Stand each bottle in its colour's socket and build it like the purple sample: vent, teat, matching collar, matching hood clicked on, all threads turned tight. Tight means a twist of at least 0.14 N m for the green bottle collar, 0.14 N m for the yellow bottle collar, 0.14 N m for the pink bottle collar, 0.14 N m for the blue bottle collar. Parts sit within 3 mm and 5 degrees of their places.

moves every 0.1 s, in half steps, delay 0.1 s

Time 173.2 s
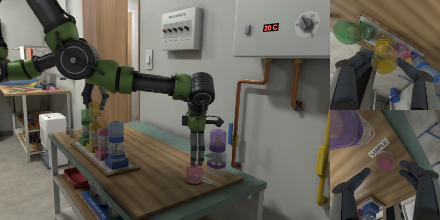C510 R527574455500600500503500400064t500459645i512540647m488540646e443499431 L431548518499600501586501449047t500532645i512468647m488468646e332511517

L497516501
L498508499
hold
hold
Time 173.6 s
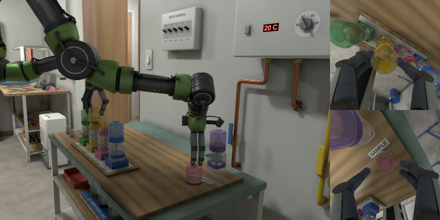C510 R527574455500600500503500400064t500459645i512540647m488540646e443499431 L430551519499600501586501450048t500533646i512468647m488468646e331511517

hold
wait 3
R498522499 L497502503497500501500t500496499i500503499m500503499
R498546499501498498500 L495504507496500501500t500499500i500501500m500501500
R498558499 L495508507t500499500i500501500m500501500
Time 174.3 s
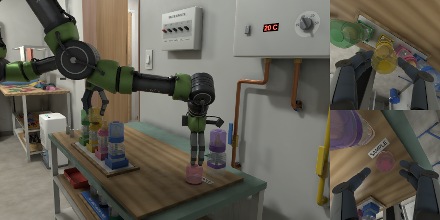C510 R527576455500600500503500400064t500459645i512540647m488540646e444499431 L430551519499600500586501450049t500534646i512467647m488467646e331511517

R498554499 L497512503t500499500i500501500m500501500
R498540499 L497514501500506500500t500499500i500501500m500501500
R496526499t500504500i500496500m500496500 L497514501500514500500
R498514499t500505500i500495500m500495500 L496512501500530500500
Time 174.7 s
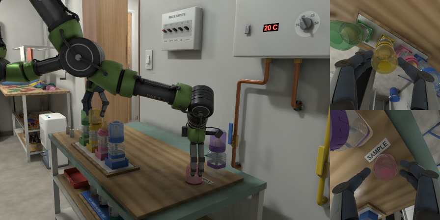C510 R527584455500600500503500400064t500459645i512540647m488540646e447497431 L430553519499600499586501448051t500535646i512467647m488467647e331511517

Rt500505500 L496510501500544500500t500498500
R497502501t500505500i500495500m500495500 L498508499500556500500i500502500
Rt500504499i500496499m500497500 L498508499500560500500m500502500
Rt500514497i500489498m500489499 L498506499498556499500
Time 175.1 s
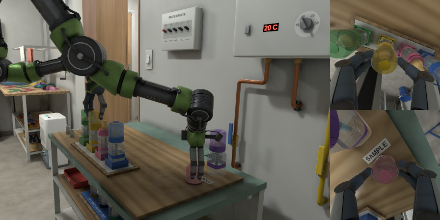C510 R527586455501600500503500400053t500464645i512535647m488534646e448497431 L430555519498600500571501430051t500535646i512467647m488467647e335511518

Rt500504500i500497500m500497500 L498506499498548499500t500493498i500505499m500505499
Rt500509499i500493499m500493499 L498508499498532499500t500481495i500514497m500514497
Rt500511498i500490498m500491498 L497512501500518500500t500470489i500523493m500523494
Rt500508499i500493499m500493499 L497518501t500468488i500527492m500526493
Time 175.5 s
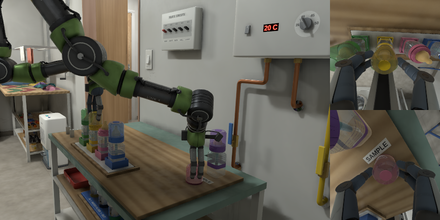C510 R527586455501600500503500400048t500468645i512532647m488532646e448497432 L430556519498600499551500414048t500532645i512468647m488468646e338511519

Rt500506499i500494499m500494499 L497522501m500526492
Rt500504500i500496500m500496500 L496530501
Rt500503500i500497500m500497500 L496534501i500527492m500527492
Rt500502500i500498500m500498500 Li500526493m500525494
